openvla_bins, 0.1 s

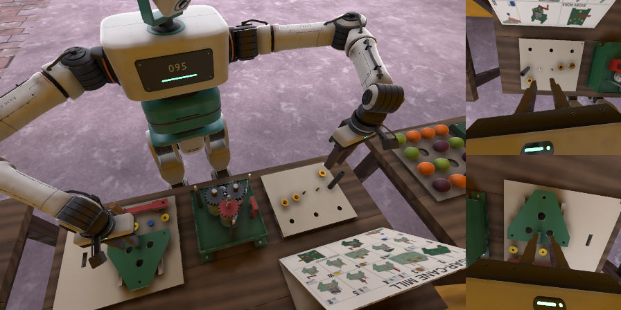R -323 274 642, -2 59 81, -97 20 -16, 28. L 328 25 672, -2 59 81, -90 34 -27, 35. Base. Camera 760, 2 -59 -81

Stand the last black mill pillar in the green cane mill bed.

128 128 128 128 128 128 56 143 130 135 127 133 134 69 128 128 128
